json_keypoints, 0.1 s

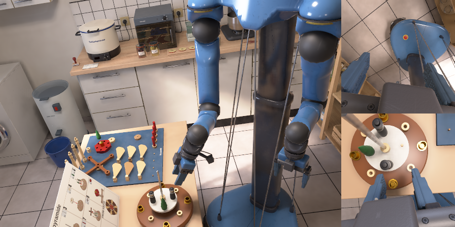R 479 -110 153, 31 -31 -90, -65 -76 4, 46. L 221 236 126, 0 0 -100, 0 -100 0, 94. Base. Camera 1005 470 1008, -56 -60 -57, -65 75 -14
{"right": {"points": [442.3, -72.9, 261.3, 500.8, -85.3, 152.2, 458.0, -135.1, 154.7]}, "left": {"points": [220.3, 235.8, 246.1, 220.8, 178.6, 126.3, 220.4, 292.6, 126.0]}, "base": [0.0, 0.0, 0.000]}

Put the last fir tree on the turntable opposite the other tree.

{"right": {"points": [404.3, -100.1, 268.5, 464.4, -114.1, 160.4, 420.9, -163.3, 162.6]}, "left": {"points": [219.9, 235.4, 246.6, 220.5, 178.2, 126.7, 220.1, 292.2, 126.5]}}
